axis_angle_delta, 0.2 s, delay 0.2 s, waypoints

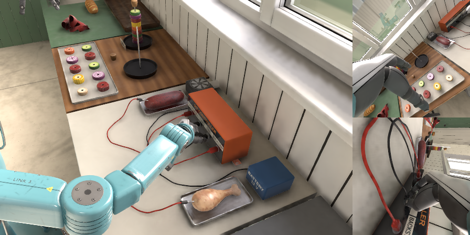R 769 -156 51, 76 -3 -64, 4 100 0, 0, tips 16 36 124, 16 59 125, 7 45 62. L 396 405 337, 0 0 -100, -100 0 0, 96, tips 15 12 123, 21 -106 124, 4 -106 125. Base. Camera 410 -749 731, 31 69 -65, 91 -41 0

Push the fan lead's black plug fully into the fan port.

right position: 1.2 -0.7 -0.1; rotation: 0.12 -0.68 -0.72 1.5; gripper: 0.0; thumb: 0.3 3.0 -1.4; index: 0.5 -3.0 -1.5; middle: 0.0 0.0 0.0
left position: 0.2 0.0 -0.1; rotation: 0.10 0.96 0.26 0.1
base: 0.0 0.0 0.0
